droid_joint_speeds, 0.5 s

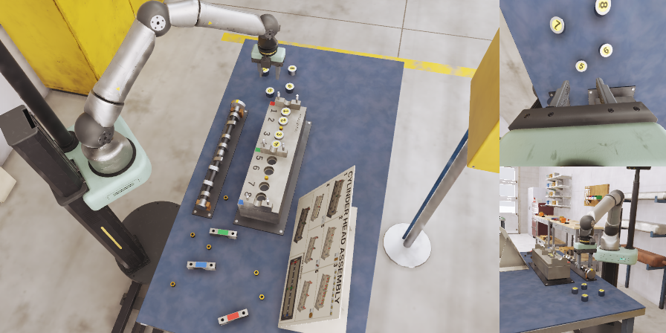R joints -14 49 -30 76 25 62 120, 663 -42 120, 0 -1 -100, 65 -76 0, 51. Torso joints 575. Base. Camera 64 -971 1347, 23 46 -86, 83 -55 -7

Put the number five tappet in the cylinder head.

[0.02, 0.17, 0.06, 0.01, 0.07, -0.18, -0.02, 0.54, 0.000, 0.000, 0.000, 0.000]
